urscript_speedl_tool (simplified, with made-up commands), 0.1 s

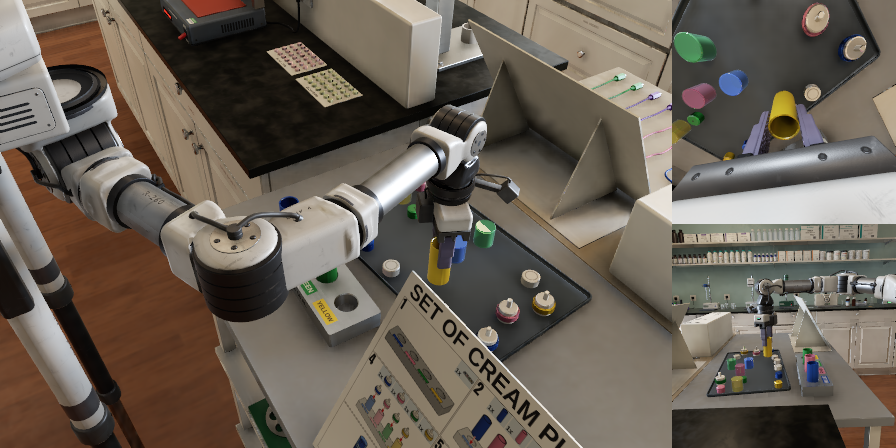R 149 697 697, 0 100 0, 7 0 -100, 35. Base. Camera 1654, -2 67 74, 100 3 0

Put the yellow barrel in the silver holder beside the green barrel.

speedl(in_tool([-0.224, 0.056, -0.020, 0.00, 0.00, 0.00]), a=5)
rq_move(197)
set_base([0.000, 0.000, 0.00])
